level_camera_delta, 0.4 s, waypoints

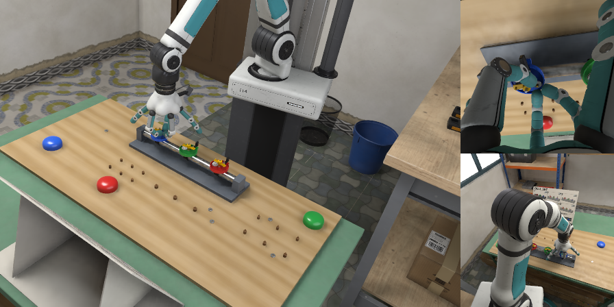R -120 726 1074, 0 100 0, -11 0 -99, 13, tips 0 -14 132, 105 -34 136, 9 11 132, -8 12 132, -105 -34 136. Base. Camera 812, 7 58 81, 99 -12 0

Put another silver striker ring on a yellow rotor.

R496484502501500500501t500500501i508497494m500501500r500500500l494498495 B500500500
